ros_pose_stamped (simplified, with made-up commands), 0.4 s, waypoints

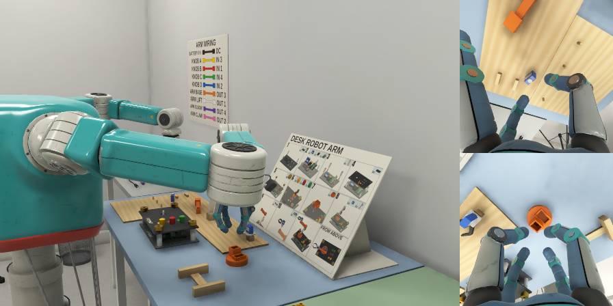R 404 -279 83, 0 0 -100, -100 3 0, 33, tips 0 -23 123, 23 0 123, 0 23 123, -23 0 123. L 482 214 80, 0 0 -100, -49 -87 0, 36, tips 0 24 123, 96 0 109, 0 -25 123, -96 0 108. Base. Camera -148 -1095 450, 54 82 -19, 83 -55 -1
right_pose: {position: {x: 0.4043, y: -0.2790, z: 0.0829}, orientation: {x: 0.696, y: -0.718, z: 0.000, w: 0.000}}
right_gripper: {position: 0.0332}
right_thumb: {thumb_x: 0.0000, thumb_y: -0.0233, thumb_z: 0.1228}
right_index: {index_x: 0.0234, index_y: 0.0000, index_z: 0.1233}
right_middle: {middle_x: 0.0000, middle_y: 0.0233, middle_z: 0.1231}
right_ring: {ring_x: -0.0235, ring_y: 0.0000, ring_z: 0.1233}
left_pose: {position: {x: 0.4823, y: 0.2143, z: 0.0796}, orientation: {x: 0.968, y: -0.251, z: 0.000, w: 0.001}}
left_gripper: {position: 0.0356}
left_thumb: {thumb_x: 0.0000, thumb_y: 0.0242, thumb_z: 0.1226}
left_index: {index_x: 0.0959, index_y: 0.0000, index_z: 0.1089}
left_middle: {middle_x: 0.0000, middle_y: -0.0249, middle_z: 0.1231}
left_ring: {ring_x: -0.0961, ring_y: 0.0000, ring_z: 0.1084}
base: {forward: 0.0000, left: 0.0000, turn_left: 0.000}

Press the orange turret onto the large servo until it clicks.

right_pose: {position: {x: 0.4042, y: -0.2791, z: 0.0829}, orientation: {x: 0.696, y: -0.718, z: 0.000, w: 0.000}}
right_gripper: {position: 0.0336}
right_thumb: {thumb_x: 0.0000, thumb_y: -0.0233, thumb_z: 0.1233}
right_index: {index_x: 0.0236, index_y: 0.0000, index_z: 0.1236}
right_middle: {middle_x: 0.0000, middle_y: 0.0238, middle_z: 0.1235}
right_ring: {ring_x: -0.0236, ring_y: 0.0000, ring_z: 0.1236}
left_pose: {position: {x: 0.4942, y: 0.2347, z: 0.0789}, orientation: {x: 0.961, y: -0.278, z: 0.003, w: 0.000}}
left_gripper: {position: 0.0358}
left_thumb: {thumb_x: 0.0000, thumb_y: 0.0243, thumb_z: 0.1226}
left_index: {index_x: 0.0957, index_y: 0.0000, index_z: 0.1090}
left_middle: {middle_x: 0.0000, middle_y: -0.0250, middle_z: 0.1230}
left_ring: {ring_x: -0.0960, ring_y: 0.0000, ring_z: 0.1085}
